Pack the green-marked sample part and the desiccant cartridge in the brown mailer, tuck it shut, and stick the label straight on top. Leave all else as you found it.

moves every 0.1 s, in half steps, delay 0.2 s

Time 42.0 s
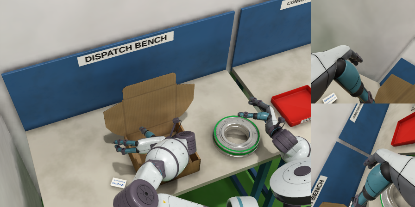C550 R601873559414508551551526582119t521486652i530630654m506630655e699954514 L468863512431537562571517568119t521513652i530370654m506370654e481808406

hold
R500498500e491504496 L500498500
R500490500e466514486 L500490498e502490498
R498480498e448518475 L500480498e502478498
R498470498e440512469 L498472498e502468498
R500462498e444500470 L498464498e502462498
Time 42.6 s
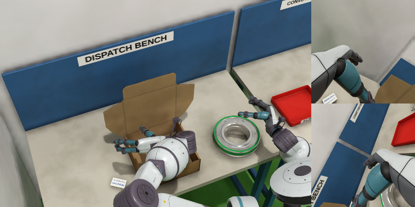C550 R601870559414508551551526582119t521486652i530630654m506630655e693956512 L468861512431537562571517568119t521513652i530370654m506370654e481806405

R500456500e444490472 L500456500e503458496
R500448500e441480475 L502448500e505454495
R498444500e441474479 L500444500502500500500e505452493
R498450500e455472480 L500448500e503454494
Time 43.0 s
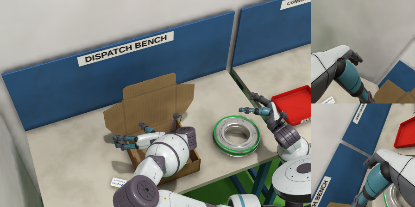C550 R601861558414508551551526582119t521486652i530630654m506630655e681954507 L468852512431537562571517568119t521513652i530370654m506370654e481797405

R500456500502500500500e467472478 L500454500e500458498
R500458500e473472479 L500458500e500458498
R500456500e471468483 L500456500e501458496
R500454500e468464484 L500454500e503458496
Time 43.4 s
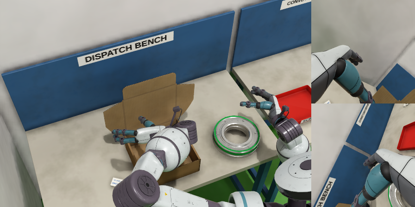C550 R601851558414508550551525583119t521486652i530630654m506630655e673948503 L468842512431537562571517569119t521513652i530370654m506370654e482788404

R500456498e472464485 L500456500e500458498
R500458498e476466484 L500458500e500458498
R500460500e478466484 L500460500e500460498
R500458500e478464484 L500460498e500460498
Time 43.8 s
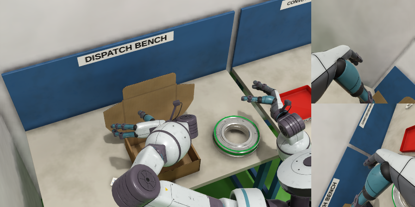C550 R601840558414508551551525583119t521486652i530630654m506630655e668941500 L467832512431537562571517569119t521513652i530370654m506370654e482780403

R500454500e476462484 L500454498e501458496
R498454498e477460482 L500454500e500456498
R498454498e477460482 L500454500e500454498
R500456500e481460480 L500456500e498456500
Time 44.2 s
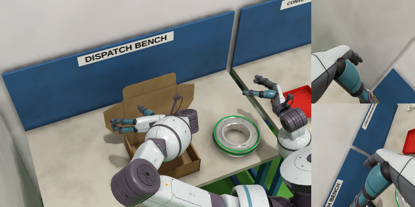C550 R601832558414507551551525583119t521486652i530630654m506630655e663933497 L468824512431536563571517569119t521513652i530370654m506370654e482771403

R500454500e479458480 L500454498e498454498
R500454500e479458478 L500454498e500454498
R500452498e480456476 L500454498502500500500e500452498
R500454498502500500500e483458473 L500456498e498452500
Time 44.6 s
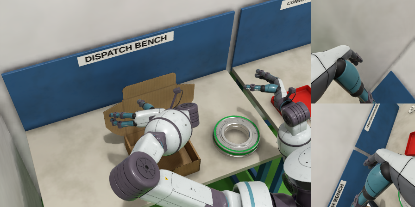C550 R601822558414507551551525582119t521486652i530630654m506630655e658924493 L468813511431536562571517569119t521513652i530370654m506370654e482761403

R500454498e481456472 L500454498e498452500
R500456500e479456472 L500454500e500452500
R500456500e479454470 L500456500e500452500
R500460500e480456466 L500460500e500452502
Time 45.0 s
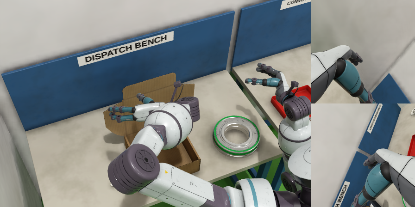C550 R601813558414507551551524583119t521486652i530630654m506630655e654915488 L468804511431536563571516569119t521513652i530370654m506370654e482751403

R500460500e480456462 L500460500e500452502
R500466500e479458458 L500464500e501452504
R500474502498502500500e480462452 L500472502e501454508
R499486504e480470450 L499482504498500500500e502462513
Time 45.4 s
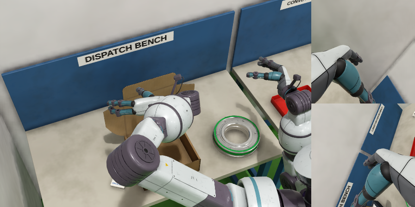C550 R601805558414507550550524583119t521486652i530630654m506630655e650906480 L468796511431536563571516569119t521513652i530370654m506370654e482741404

R499494504498500500500e473482459 L499492506e502474511
R499508506e470496472 L501504506496502499500e505488509
R499508504498500500500 L499506504
hold
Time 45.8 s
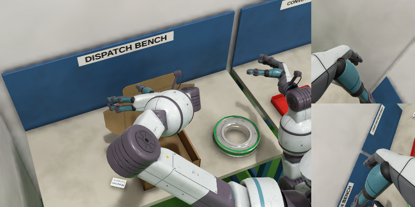C550 R601805559414508550551526582119t521486652i530630654m506630655e645902472 L468795512431537562571518568119t521513652i530370654m506370654e483736407

hold
hold
B500500501
B497502511
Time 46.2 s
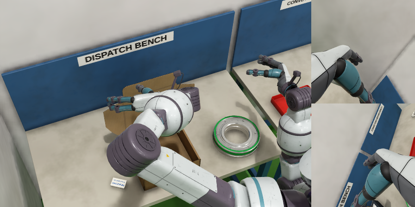C550 R601804559414508551551526582119t521486652i530630654m506630655e644902472 L467795512431537562571517568119t521513652i530370654m506370654e483736407

B493505528
B489508546
B487510558
B486511561
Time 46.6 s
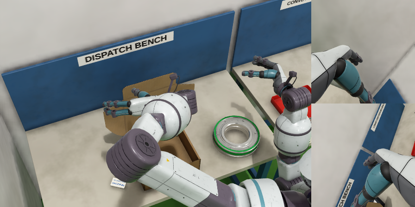C550 R589805555411508544545526585119t521486652i530630654m506630655e637902470 L459795500427537557566518573119t521514652i530370654m506370654e481736394

B487510555
B490507541
B495504522
hold
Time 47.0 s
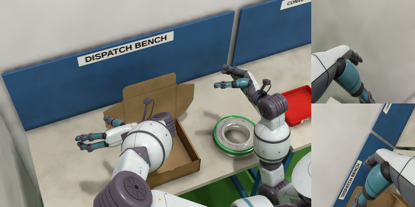C550 R557804538405508530531525592119t521486652i530630654m506630655e621902465 L438795462419537545554517583119t521514652i530370654m506370654e479736365

hold
L501500508500498500500
hold
hold
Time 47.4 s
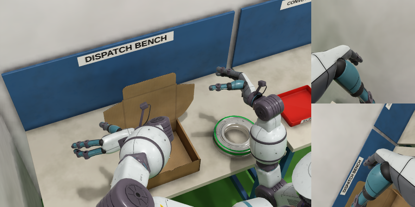C550 R558804540405508529530526592119t521486652i530630654m506630655e620902465 L439795464419537545553517583119t521514652i530370654m506370654e479736364

hold
hold
hold
hold
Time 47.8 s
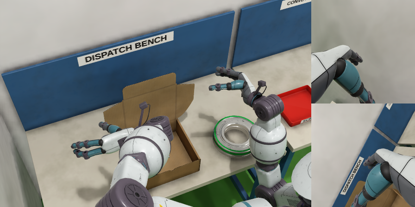C550 R558804539405508529530526592119t521486652i530630654m506630655e620902465 L439795463418537544553517583119t521514652i530370654m506370654e479736364

hold
hold
R500500498 L498504498500500498500
L498512498503500494500
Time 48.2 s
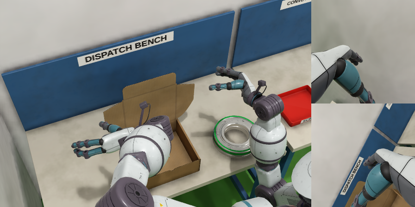C550 R558804539405508529530526592119t521486652i530630654m506630655e620902465 L439795463418537544553517583119t521514652i530370654m506370654e479736364

L496522499504500491500e495508493
L494532499506502487500e496508489
L492542499509502481500e491514484
L494552497512502476500e487520479
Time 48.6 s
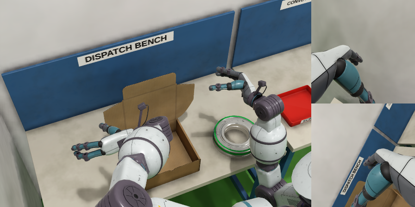C550 R558804540405508529530526592119t521486652i530630654m506630655e620902465 L438800463422542546555510583119t521514652i530370654m506370654e478737363

L497566495515502472500e483526479
L500576498518502469500e482530475
L506580501521500463500e481534470
L513588504524500457500e479540470
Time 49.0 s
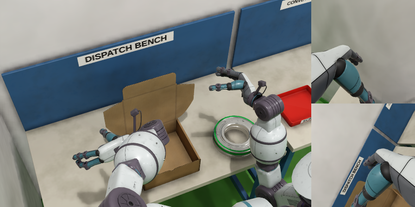C550 R558804539405508529530526592119t521486652i530630654m506630655e620902465 L438812463430550552556493583119t521514652i530370654m506370654e474742359

L521594510526498454500e475544467
L530596513529498448500e477548468
L541600519532496445500e475554469
L554596526537494441500e475558467
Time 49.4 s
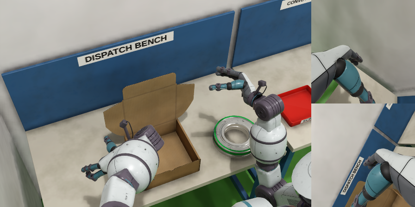C550 R558804539405508529530526592119t521486652i530630654m506630655e620902465 L444835466450560562545456578119t521514652i530370654m506370654e469751353

L565590534539492440500e475562469
L574582540542490436500e475570471
R500500500 L583572549542486432500e474572475
L590558556543484428500e476574477
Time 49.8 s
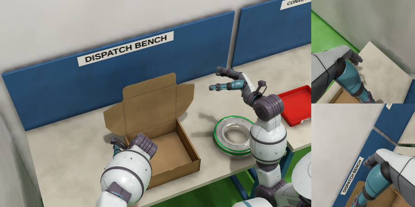C550 R558804539405508529530526592119t521486652i530630654m506630655e620902465 L458853474471557577513423563119t521514652i530370654m506370654e464764348

L595546561544482424500e476578484
L598528568546478423500e478580486
L595510574544476422500e479580494
L590500575543474420500e479586502
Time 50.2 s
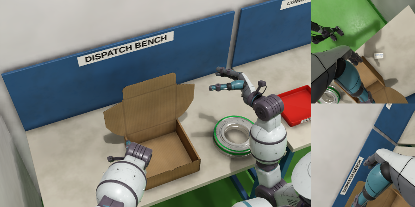C550 R558804539405508529530526592119t521486652i530630654m506630655e620902465 L479860487485543589460415534119t521514652i530370654m506370654e458780345

L580484575541472420500e483586507
L572472576539470418500e484586511
L560466576535468417500e484584520
L548462573533468418500e483584525
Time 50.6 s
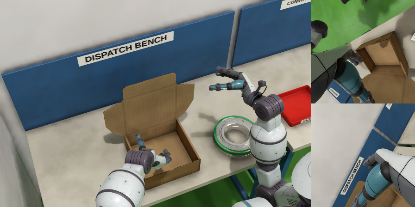C550 R558804539405508529530526592119t521486652i530630654m506630655e620902465 L493857501485529595419442505119t521514652i530370654m506370654e454798346

L538462570529468418500
L529464568526466419500
L517468564522466421500
L511474563518466424500e494578548
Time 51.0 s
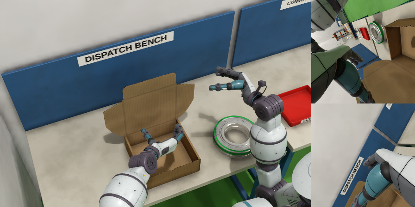C550 R558804539405508529530526592119t521486652i530630654m506630655e620902465 L501849514477522595403498476119t521514652i530370654m506370654e452814352

L506484558515468427500e497570554
L502488557513466425500e498568559
L499502551509466428500e502564559
L497514542505468436500e502554555
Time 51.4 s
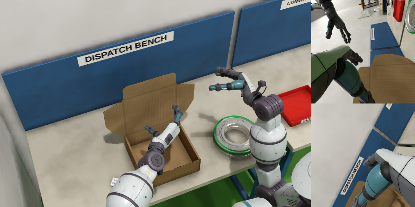C550 R558804539405508529530526592119t521486652i530630654m506630655e620902465 L501846526468529590424549457119t521514652i530370654m506370654e452828362

L500522536502470441500e504550556
L503530531499472447500e507546554
L503530527498474451500e507540550
L506534523496474455500e507534552
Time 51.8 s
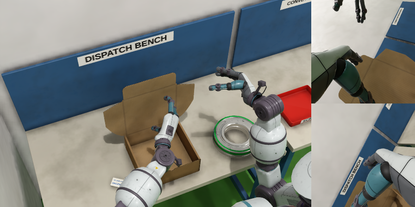C550 R558804539405508529530526592119t521486652i530630654m506630655e620902465 L501851533466543583462575445119t521514652i530370654m506370654e453839373

L509540520493476460500e507532550
L511534518494478466500e510526548
L512536514493480468500e508522544
L515536509493482472500e509520542
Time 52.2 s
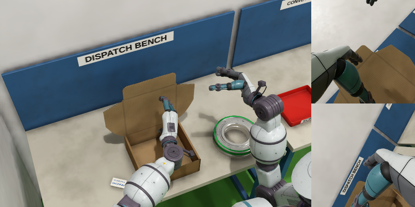C550 R558804539405508529530526592119t521486652i530630654m506630655e620902465 L502859537468557576495579439119t521514652i530370654m506370654e454845383

L515534507492484478500e508518536
L513522506495486483500e507512532
L511522504495490485500e506508525
L510522502494492489500e504508521
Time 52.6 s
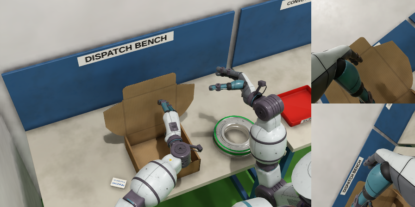C550 R558803539405508529530525592119t521486652i530630654m506630655e620902465 L505865539470566569516575436119t521514652i530370654m506370654e456848391

L506510501495494491500e503504517
L504508501e502502511
L502506500498498498500
hold
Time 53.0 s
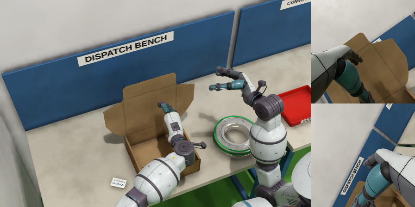C550 R558804539405508529530526592119t521486652i530630654m506630655e620902465 L507869539472570566524571434119t521514652i530370654m506370654e457849394

hold
hold
R502504500 L502502500
R515526505503492492500t500503501i500497501m500496500e569518524 L517508507497498495500t500497501i500503501m500504500
R533552508508486487500t500507501i500493501m500493500e637530551 L532516516491494492500t500493501i500507501m500507500
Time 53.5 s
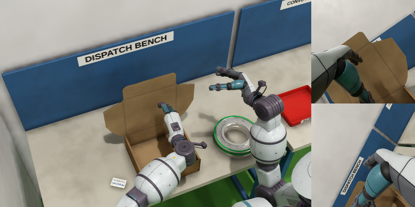C550 R558804539405508529530526592119t521486652i530630654m506630655e620902465 L507869539472570566524571434119t521514652i530370654m506370654e457849394

R549568513511482484500t500510501i500490501m500490500e666534550 L543520524490494490500t500490501i500510501m500510500
R554574516509480481500t500511500i500490500m500489500e642532523 L544524524489494492500t500489500i500510500m500511500
R551572509511478482500t500510500i500490500m500489500e623528503 L541520521490492490500t500490500i500510500m500511500
R550580505514474480500i500490500m500489500e626528490 L543528522488490488500i500510500m500511500
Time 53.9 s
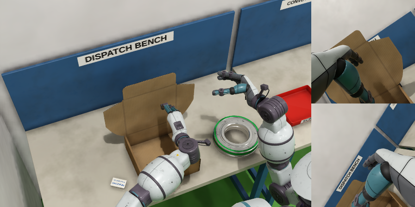C550 R566817541404517520523517596102t522497653i530619655m506620654e648908472 L515873543474576560531565431102t522503653i530381655m506380654e461854403

R556592504514474476500t500507501i500497500m500498500e635528483 L550538525486488487500t500493501i500504500m500503500
R564590507514472476500t500502500i500501500m500499500 L557534532488488490500t500498500i500499500m500501500
R568592508514472476500t500503500i500499500m500498500 L561534535487488492500t500497500i500501500m500502500
R566594506514472476500t500504500i500497500m500497500 L559536535487488492500t500496500i500504500
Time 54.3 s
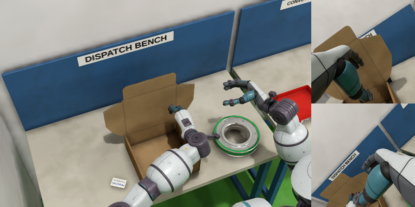C550 R576835540405532505507505600087t522505654i530612655m506613654e674913469 L524880547477583551542556428086t522495654i530388655m506388654e468861417

R563592501514474476500t500514500i500490500m500494500 L557534532489488492500t500501500i500499500m500501500e554530575
R561590499515474474500t500501500i500500499m500499500 L556532530489488492500t500499500i500501500m500501500e555526571
R561590499515474474500t500497500i500501500 L555532532489488492500t500495500i500503500m500502500e557526567
R561588499514472476500 L557534534489488492500t500501500i500499500m500501500e560528563
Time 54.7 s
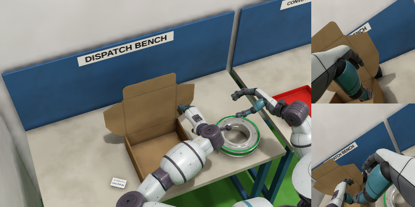C550 R588852540411546494491496599074t522513654i530606655m506608654e699913464 L535887553478588543550548428083t522494654i530389655m506390654e479868432

R561590499512472476500 L559534535491488492500t500501500i500499500e562526562
R559588498514474476500 L559532535491488492500i500499500m500499500e563524558
R556584496515474474500 L557530534491490492500e563520556
R552582495515474474500 L557530534491490492500e564518552
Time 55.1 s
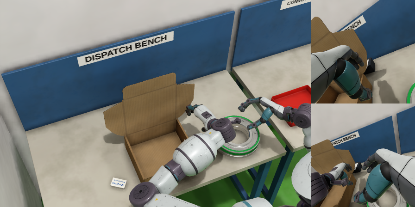C550 R602873539425564483468489594081t522507654i530609655m506609654e719908459 L549895560481592534560538430082t522493654i530390655m506391654e492874444

R547580498513474474500 L557532532491490492500e566516550
R542578501512474476500 L559530535493490495500e569514549
R536574502512472476500 L559530535493490495500e569514547
R527572507512472476500 L557532534493490493500e569512545
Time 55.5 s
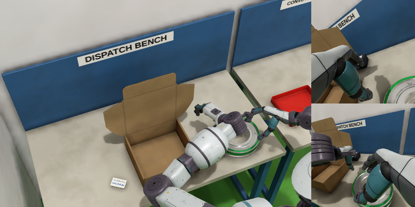C550 R612890538442578477449487585081t522507654i530609655m506609654e731902457 L561902566484595526567530432082t522493654i530390655m506391654e506877454

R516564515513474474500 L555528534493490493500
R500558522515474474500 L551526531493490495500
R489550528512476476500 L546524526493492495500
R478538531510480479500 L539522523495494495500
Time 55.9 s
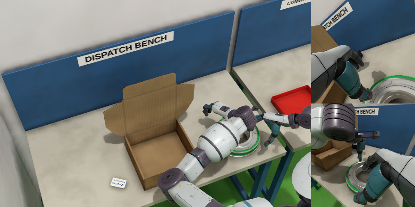C550 R617905540462589476432491572081t522507654i530609655m506609654e734898462 L573908573486597519573523436082t522493654i530390655m506391654e521879463

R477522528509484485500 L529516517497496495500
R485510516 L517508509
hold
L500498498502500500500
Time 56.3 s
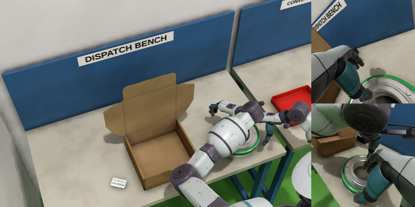C550 R613911546475594477423495563081t522507654i530609655m506609654e728896470 L579911577489598516576519437082t522493654i530390655m506391654e529880466

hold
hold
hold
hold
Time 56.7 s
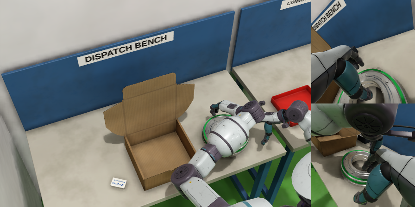C550 R614911546474594477423495564081t522507654i530609655m506609654e728896470 L579911576489598516576519438082t522493654i530390655m506391654e529880466

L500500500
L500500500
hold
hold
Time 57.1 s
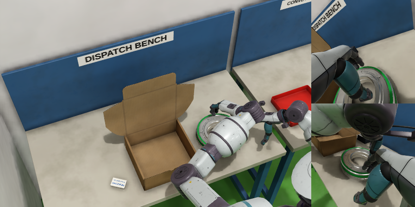C550 R614911546474594477423494564081t522507654i530609655m506609654e728896470 L579911576489598517576519438082t522493654i530390655m506391654e529880466

R475504504 L473502503e480492497
R448506507 L446504507
R427508511 L425504509
R421510512 L423508509
R423512511500500500500 L431512510
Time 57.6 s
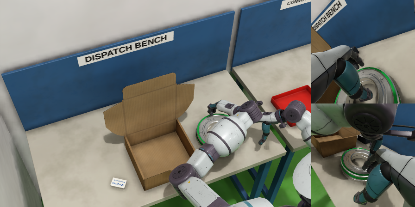C550 R607911547474594477423494564081t522507654i530609655m506609654e721897473 L573912577488598516576520438082t522493654i530390655m506391654e523879464

R435518509500500500500 L448520507e470496485
R460530505 L465530504
R486544502 L477538502
R498552500 L490546500
